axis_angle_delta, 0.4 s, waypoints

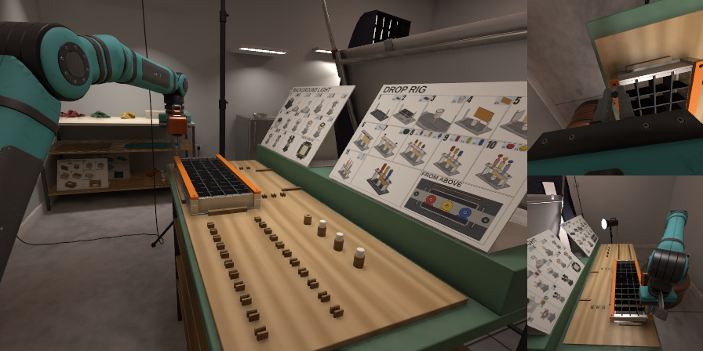R 592 702 100, 0 0 -100, 98 -18 0, 12. Camera 314 -360 299, 52 81 -27, 85 -53 5

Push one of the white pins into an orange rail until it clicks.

position: 0.0 0.0 -0.8; gripper: 0.0
